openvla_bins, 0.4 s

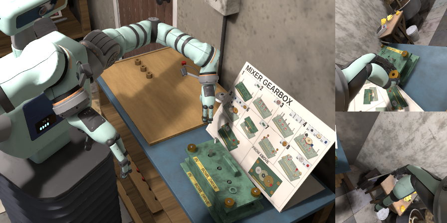R -114 88 719, 0 76 65, 80 39 -45, 81, tips 13 -10 103, 18 89 104, 3 90 105. L 128 19 1289, 1 76 65, -12 -64 76, 19, tips 13 -22 104, 20 -54 106, 5 -55 105. Base. Camera 1848, 0 -76 -65

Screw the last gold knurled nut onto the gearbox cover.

128 128 128 128 128 128 255 128 128 128 128 128 128 128 128 128 114 119 147 128 170 166 14 128 128 128 128 128 128 128 128 128 128 128 128
